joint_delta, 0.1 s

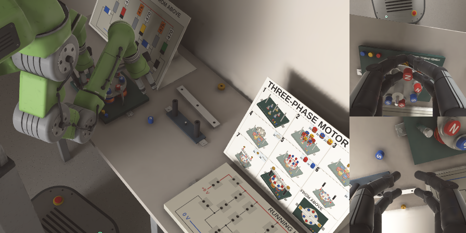R joints -15 -25 52 88 124 127 85, 462 -143 890, 25 -12 -96, 47 88 1, 24, tips 18 -20 147, 18 20 146, -18 20 147, -18 -20 146. L joints -30 -36 62 84 122 145 55, 342 46 875, -2 1 -100, 13 99 0, 0, tips 18 5 146, 18 -8 147, -18 -15 147, -18 17 146. Torso joints 740. Base. Camera -352 -910 2005, 52 41 -75, 62 -78 0

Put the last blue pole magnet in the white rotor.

R578445440560593383464501t500500500i500499500m500500500r500500500 L468542508448517483542500t500497499i500504498m500506498r500494498 B500500500
